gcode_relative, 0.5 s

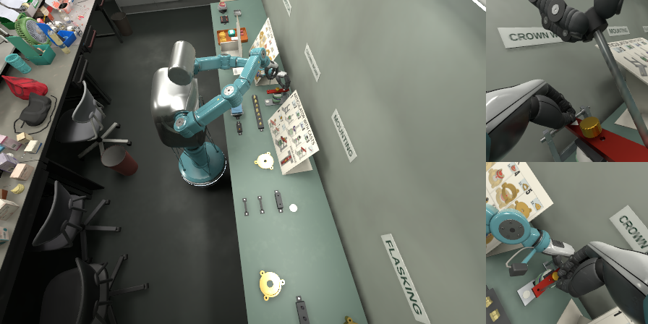R 630 93 237, -1 -4 -100, 95 31 -2, 5, tips 16 35 124, 24 53 125, 5 57 125. L 746 90 131, 33 -60 -73, -76 29 -58, 0, tips 16 -44 124, 21 -54 126, 5 -51 125. Base. Camera 337 -940 1168, 3 44 -90, 99 -14 -3

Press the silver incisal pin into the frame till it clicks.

T1 G91 G1 X-3.2 Y0.2 Z-10.5 A2.0 B-0.5 C0.0 S0.0
T1 M100 (thumb) -1.7 -5.0 2.5
T1 M100 (index) 0.6 2.8 1.5
T1 M100 (middle) -0.4 1.7 0.1
T2 G91 G1 X0.1 Y-0.2 Z-0.3
